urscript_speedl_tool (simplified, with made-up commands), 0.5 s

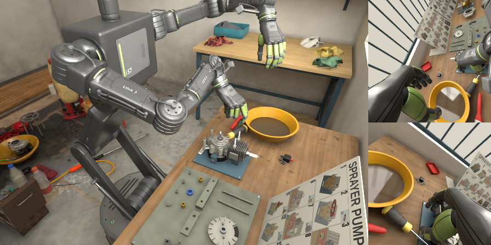R 185 537 745, 5 100 -2, 71 -5 -70, 42, tips 15 18 124, 24 75 126, 6 75 125, -10 40 66, -21 39 59. L 297 351 851, 0 100 -1, -18 1 98, 57, tips 15 -11 124, 21 -83 126, 4 -83 125, -13 -84 122, -28 -86 109. Base. Camera 1476, -1 60 80, 100 2 0

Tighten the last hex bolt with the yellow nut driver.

right: speedl(in_tool([0.017, -0.012, 0.082, 0.04, -0.04, 0.32]), a=5)
right: rq_move(143)
right: set_thumb([0.000, 0.000, 0.000])
right: set_index([0.000, 0.000, 0.000])
right: set_middle([0.000, 0.000, 0.000])
right: set_ring([0.000, 0.000, 0.000])
right: set_little([0.000, 0.000, 0.000])
left: speedl(in_tool([0.001, -0.001, 0.000, 0.00, 0.00, 0.00]), a=5)
left: rq_move(101)
left: set_thumb([0.000, 0.000, 0.000])
left: set_index([0.000, 0.000, 0.000])
left: set_middle([0.000, 0.000, 0.000])
left: set_ring([0.000, 0.000, 0.000])
left: set_little([0.000, 0.000, 0.000])
set_base([0.000, 0.000, 0.000])
